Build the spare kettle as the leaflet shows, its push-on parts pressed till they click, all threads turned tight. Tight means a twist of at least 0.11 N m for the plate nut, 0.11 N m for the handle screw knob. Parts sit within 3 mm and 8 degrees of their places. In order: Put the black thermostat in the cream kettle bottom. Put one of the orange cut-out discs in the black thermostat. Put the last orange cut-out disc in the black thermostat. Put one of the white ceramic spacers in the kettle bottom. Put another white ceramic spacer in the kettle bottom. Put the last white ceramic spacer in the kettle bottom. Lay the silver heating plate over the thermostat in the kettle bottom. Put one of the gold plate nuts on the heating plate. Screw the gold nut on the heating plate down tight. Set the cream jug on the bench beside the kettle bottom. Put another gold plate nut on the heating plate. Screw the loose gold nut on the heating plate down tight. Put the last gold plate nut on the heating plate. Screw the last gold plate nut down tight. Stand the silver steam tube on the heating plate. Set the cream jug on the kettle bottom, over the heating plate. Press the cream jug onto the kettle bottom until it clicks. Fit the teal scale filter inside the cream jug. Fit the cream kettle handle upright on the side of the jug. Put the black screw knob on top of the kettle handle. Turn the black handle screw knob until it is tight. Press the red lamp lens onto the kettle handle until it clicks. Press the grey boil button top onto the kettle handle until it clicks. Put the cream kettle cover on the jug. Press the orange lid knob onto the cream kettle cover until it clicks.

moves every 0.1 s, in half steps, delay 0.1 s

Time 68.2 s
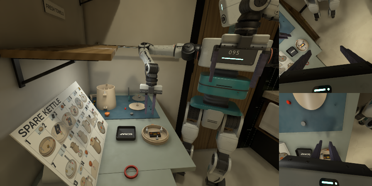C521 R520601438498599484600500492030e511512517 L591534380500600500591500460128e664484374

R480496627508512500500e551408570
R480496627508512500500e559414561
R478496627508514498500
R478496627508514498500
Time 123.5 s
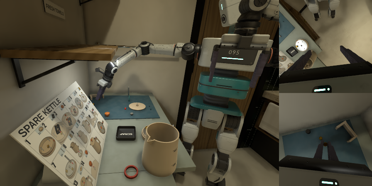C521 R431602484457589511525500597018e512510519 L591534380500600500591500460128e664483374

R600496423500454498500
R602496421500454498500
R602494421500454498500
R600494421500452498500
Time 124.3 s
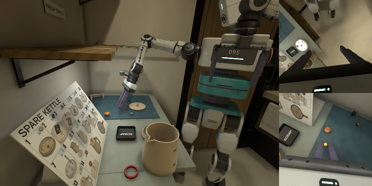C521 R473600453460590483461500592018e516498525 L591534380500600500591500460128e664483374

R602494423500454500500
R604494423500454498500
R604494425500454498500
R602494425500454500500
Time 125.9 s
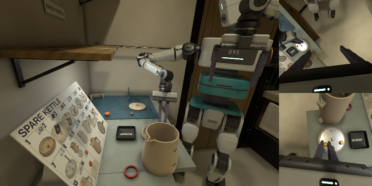C521 R536602407494590457401500515018e510530504 L591534380500600500591500460128e664483374

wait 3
R500504500
R500510500
R500514500500500502500
R500516500
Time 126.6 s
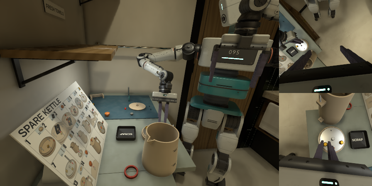C521 R536603407493590457401500515018e510530504 L591534380500600500591500460128e664483374

R502516502
R502514502
hold
R500506500
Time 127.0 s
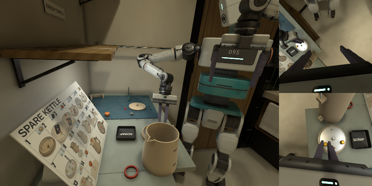C521 R536606407493590457401499515018e510531504 L591534380500600500591500460128e664483374

hold
hold
R500500500
hold
hold
hold
R500500500500500500510
R500500500500500500509
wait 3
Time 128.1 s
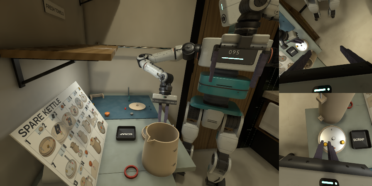C521 R536606407493590457401499515019e510531504 L591534380500600500591500460128e664483374

hold
R500500500506500500500
R498500502522502497500
R498500502536502494500
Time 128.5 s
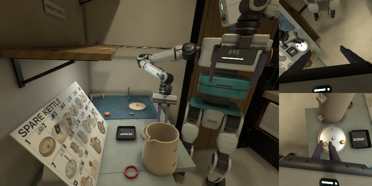C521 R536606407493591458401499515027e510532503 L591534380500600500591500460128e664483374

R502500502540500492500
R502502504540498492500
R500506504540500494500
R502508504534500496500
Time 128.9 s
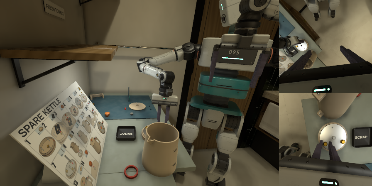C521 R536606408498599485401500515027e511538489 L591534380500600500591500460128e664483374

R502504502
R500500500504500500473
hold
hold
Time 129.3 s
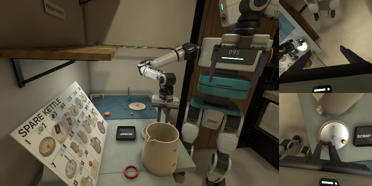C521 R536607408500600500401500515027e513540479 L591534380500600500591500460128e664483374

hold
hold
hold
R500500500500518500500
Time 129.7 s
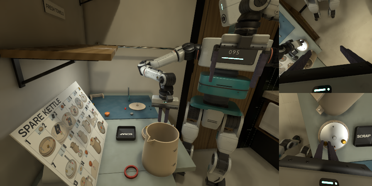C521 R536607408500600500401500515018e513540479 L591534380500600500591500460128e664483374

R500500500500560500500
R500500500500596500500
R500500500500610500500
R500502500500612500500
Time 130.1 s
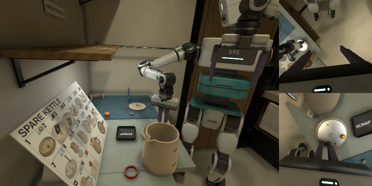C521 R536607408500600500415500553018e513542480 L591534380500600500591500460128e664483374

R500502500500612500500
R500502500500612500500
R500502500500612500500
R500502500500612500500
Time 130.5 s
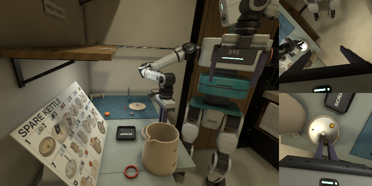C521 R536607408500600500483500599018e515545480 L591534380500600500591500460128e664483374

R500502500500612500500
R500502500500612500500
R500502498500612500500
R500502498500612500500
